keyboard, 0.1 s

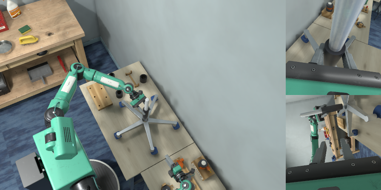R 208 1500 409, -48 26 84, 12 97 -23, 36. L 84 1557 765, 62 50 -61, -70 1 -71, 42. Base. Camera 1781, 3 87 50, 100 -4 0

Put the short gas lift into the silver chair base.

L> f6 x12
